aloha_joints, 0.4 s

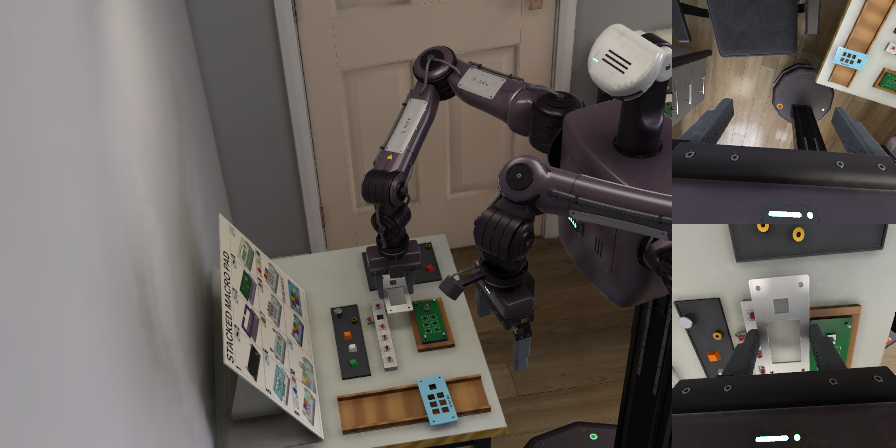R joints 93 69 -119 112 -65 -9 52, 389 -327 67, 1 0 -100, -98 21 -1, 55. L joints 161 35 -130 112 -80 52 151, 403 192 442, 0 0 -100, 0 -100 0, 110. Torso joints 775. Base. Camera 877 1077 1532, -20 -74 -65, -94 33 -9
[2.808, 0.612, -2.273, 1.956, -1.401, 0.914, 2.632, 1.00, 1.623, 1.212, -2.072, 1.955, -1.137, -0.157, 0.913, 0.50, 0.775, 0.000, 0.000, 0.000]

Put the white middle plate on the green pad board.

[2.807, 0.611, -2.273, 1.955, -1.400, 0.914, 2.632, 1.00, 1.531, 1.103, -2.051, 2.118, -1.132, -0.276, 1.175, 0.43, 0.775, 0.000, 0.000, 0.000]
